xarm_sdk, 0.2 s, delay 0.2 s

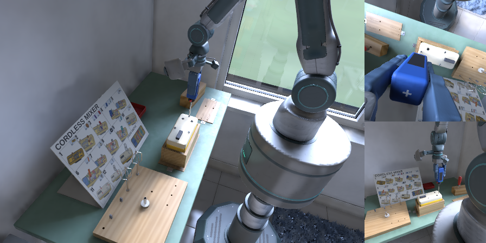R 426 -108 1065, 0 -1 -100, 12 99 -1, 41. Base. Camera 351 767 1661, 8 -75 -66, -97 -20 10
arm.set_servo_cartesian([426.4, -107.9, 1064.5, -179.5, 0.1, 173.1])
arm.set_gripper_position(386)
base.move(0.0, 0.0, 0.0)

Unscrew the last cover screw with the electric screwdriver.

arm.set_servo_cartesian([425.3, -107.8, 1058.2, -179.7, -0.1, 173.1])
arm.set_gripper_position(295)
base.move(0.1, -0.1, 0.0)
